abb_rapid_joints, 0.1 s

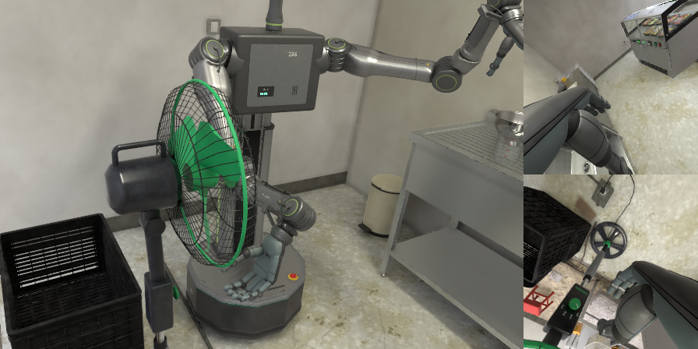R joints 42 5 59 -35 -96 -92, 732 -411 845, 12 -98 -18, 4 18 -98, 52, tips 18 21 148, 25 91 149, 5 91 149, -15 92 145, -32 94 130. L joints 67 58 85 54 -115 13, 689 496 1332, 0 0 -100, -100 0 0, 114, tips 18 13 147, 25 -124 148, 5 -124 149, -15 -125 145, -33 -123 122. Torso joints 751. Camera 1526 -752 1567, -80 41 -44, 42 90 8
T_ROB_R: MoveAbsJ [42.4,5.5,59.3,-34.8,-96.5,-92.0], vmax, fine, tool0;
T_ROB_R: g_MoveTo 52.1;
T_ROB_R: Set_thumb [17.9,20.9,147.7];
T_ROB_R: Set_index [24.9,90.7,149.1];
T_ROB_R: Set_middle [4.7,91.0,148.7];
T_ROB_R: Set_ring [-14.7,91.6,144.7];
T_ROB_R: Set_little [-32.3,94.3,130.0];
T_ROB_L: MoveAbsJ [67.4,57.9,84.9,54.1,-115.2,13.3], vmax, fine, tool0;
T_ROB_L: g_MoveTo 114.2;
T_ROB_L: Set_thumb [17.9,12.6,147.0];
T_ROB_L: Set_index [25.1,-124.1,148.4];
T_ROB_L: Set_middle [4.7,-124.5,149.1];
T_ROB_L: Set_ring [-14.9,-125.2,144.7];
T_ROB_L: Set_little [-33.4,-123.0,122.4];
Set_torso [750.9];

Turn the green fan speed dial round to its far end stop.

T_ROB_R: MoveAbsJ [41.1,5.9,58.0,-36.8,-95.8,-92.2], vmax, fine, tool0;
T_ROB_R: g_MoveTo 52.0;
T_ROB_R: Set_thumb [18.0,20.8,147.7];
T_ROB_R: Set_index [24.9,91.2,149.1];
T_ROB_R: Set_middle [4.7,91.2,148.7];
T_ROB_R: Set_ring [-14.7,91.4,144.7];
T_ROB_R: Set_little [-32.3,94.1,130.0];
